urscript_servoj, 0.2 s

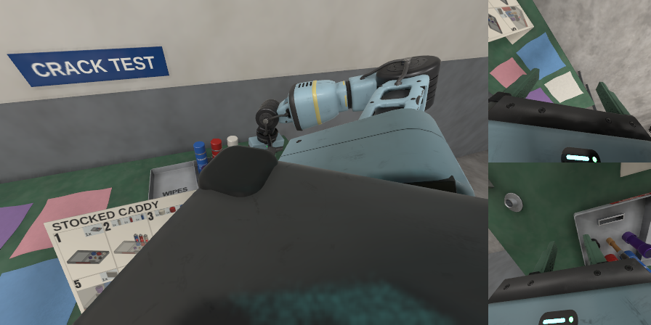R joints 64 111 -78 118 -90 66 -125, 225 -564 182, 1 -1 -100, 72 69 0, 51. L joints 114 35 -76 69 94 -116 37, 525 273 465, 0 0 -100, 0 100 0, 110. Torso joints 512. Base. Head -63 41. Camera 58 -75 645, 34 -67 -66, -89 -45 0
servoj([1.1255, 1.9318, -1.3578, 2.0593, -1.5647, 1.1557, -2.1802]) # right
rq_move(137) # right
servoj([1.9909, 0.6039, -1.3262, 1.2117, 1.6479, -2.0187, 0.6520]) # left
rq_move(0) # left
set_torso([0.512])
set_base([0.000, 0.000, 0.0000])
set_head([-1.0985, 0.7224])

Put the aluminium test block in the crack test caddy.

servoj([1.1194, 2.0789, -1.4581, 2.1365, -1.5555, 1.0561, -2.2905]) # right
rq_move(140) # right
servoj([1.9864, 0.6014, -1.3290, 1.2064, 1.6460, -2.0165, 0.6485]) # left
set_base([0.000, 0.000, 0.0002])
set_head([-1.0966, 0.7231])
